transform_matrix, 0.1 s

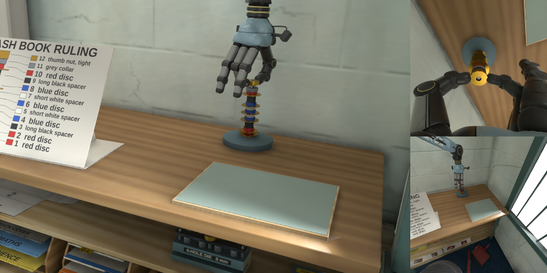R 853 -310 173, 1 0 -100, -100 8 -1, 30, tips 0 -28 157, 30 95 176, 0 26 160, -30 95 176. Base. Camera -73 -927 385, 73 61 -32, 65 -76 5
matrix: -0.075 -0.997 0.006 0.853 -0.997 0.075 0.001 -0.310 -0.001 -0.006 -1.000 0.173; gripper: 0.030; thumb: 0.000 -0.028 0.157; index: 0.030 0.095 0.176; middle: 0.000 0.026 0.160; ring: -0.030 0.095 0.176
base: 0.000 0.000 0.000

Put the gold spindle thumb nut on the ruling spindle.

matrix: -0.049 -0.999 0.006 0.853 -0.999 0.049 0.001 -0.308 -0.001 -0.006 -1.000 0.173; gripper: 0.028; thumb: 0.000 -0.029 0.157; middle: 0.000 0.025 0.160; ring: -0.030 0.096 0.176
